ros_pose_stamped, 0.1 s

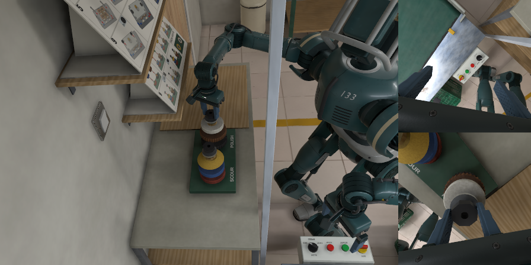R 475 -244 995, 0 0 -100, 57 -82 0, 42. L 349 361 1012, 0 0 -100, 0 -100 0, 110. Base. Camera 768 636 1906, -17 -65 -74, -92 38 -12
right_pose: {position: {x: 0.4752, y: -0.2442, z: 0.9949}, orientation: {x: 0.955, y: 0.298, z: -0.002, w: 0.000}}
right_gripper: {position: 0.0425}
left_pose: {position: {x: 0.3490, y: 0.3605, z: 1.0120}, orientation: {x: -1.000, y: -0.001, z: 0.000, w: 0.000}}
left_gripper: {position: 0.1100}
base: {forward: 0.0000, left: 0.0000, turn_left: 0.000}

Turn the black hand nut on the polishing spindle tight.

right_pose: {position: {x: 0.4756, y: -0.2442, z: 0.9962}, orientation: {x: 0.959, y: 0.282, z: -0.004, w: -0.003}}
right_gripper: {position: 0.0328}
left_pose: {position: {x: 0.3489, y: 0.3606, z: 1.0118}, orientation: {x: -1.000, y: -0.001, z: 0.000, w: 0.000}}
